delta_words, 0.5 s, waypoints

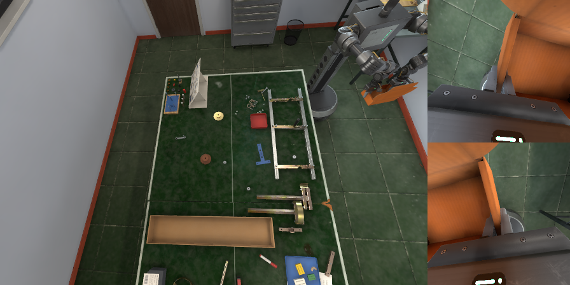R 1182 1422 946, 3 98 -21, -99 0 -16, 9. L 1389 1421 981, 4 98 -20, -99 0 -16, 9. Base. Camera 1584, -10 93 37, 99 10 0

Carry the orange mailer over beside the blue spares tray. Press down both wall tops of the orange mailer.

R left 1 away 1 tipaway 0 close 4 L left 1 up 1 away 1 tipaway 0 close 9 B500500498
